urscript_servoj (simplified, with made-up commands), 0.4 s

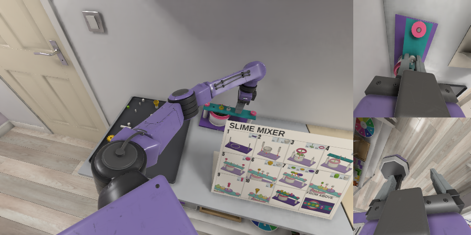R joints 170 -19 -34 129 44 -65 -31, 348 -376 240, 0 0 -100, 0 -100 0, 94. L joints 77 34 119 44 -73 -118 -4, 655 382 117, 0 0 -100, -76 -65 0, 19. Torso joints 691. Base. Head 58 46. Camera 93 68 648, 37 59 -72, 85 -53 0
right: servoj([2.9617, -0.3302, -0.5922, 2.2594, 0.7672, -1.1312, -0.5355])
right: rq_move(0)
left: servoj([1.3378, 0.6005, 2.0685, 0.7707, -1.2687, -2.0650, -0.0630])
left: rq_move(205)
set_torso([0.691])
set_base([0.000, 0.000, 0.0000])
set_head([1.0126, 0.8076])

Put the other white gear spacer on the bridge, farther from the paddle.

right: servoj([2.9606, -0.3303, -0.5913, 2.2585, 0.7675, -1.1317, -0.5342])
left: servoj([1.3313, 0.5993, 2.0632, 0.7661, -1.2770, -2.0459, -0.0757])
left: rq_move(234)
set_base([0.000, 0.000, -0.0001])
set_head([1.0106, 0.8077])
